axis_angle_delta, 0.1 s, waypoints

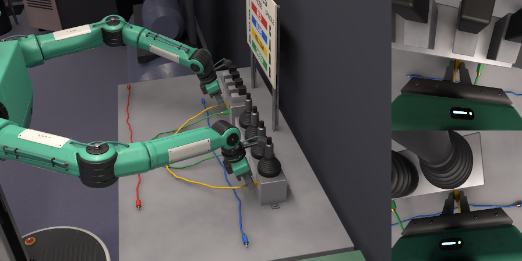R 840 -332 52, 34 1 -94, 0 -100 -1, 14. L 840 163 52, 34 1 -94, 0 -100 -1, 15. Base. Camera 598 -1456 1035, 7 83 -56, 99 -13 -8

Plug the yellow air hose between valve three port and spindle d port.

right position: 0.0 0.0 0.0; rotation: 1.00 -0.05 0.02 0.4; gripper: 3.2
left position: 0.0 0.0 0.0; rotation: -0.98 0.11 0.18 0.7; gripper: 3.2
base: -0.1 0.0 0.0
